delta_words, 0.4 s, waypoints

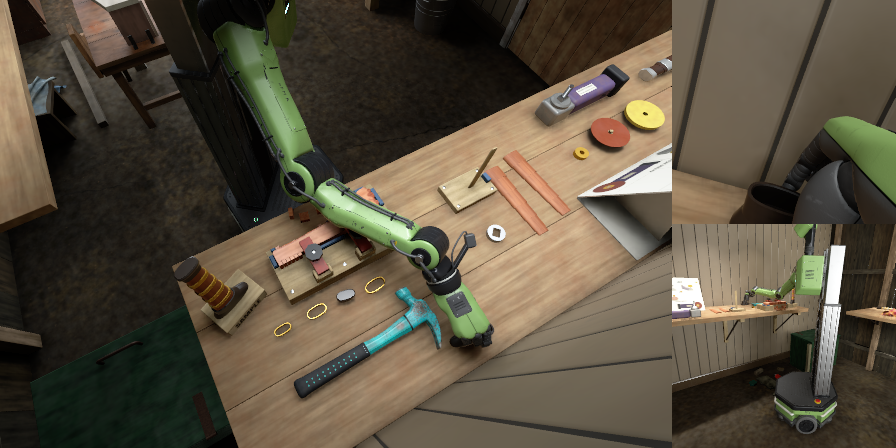R 284 769 120, 38 90 -23, 27 -34 -90, 16, tips 15 25 124, 15 68 125, 6 44 67, -10 41 59. Base. Camera 1623, -1 90 43, 100 1 0

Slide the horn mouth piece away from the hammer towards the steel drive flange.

R right 7 down 1 away 17 tipnear 4 ccw 7 tipleft 8 close 15t500506499i501494499m500500500r500500500 B500500501
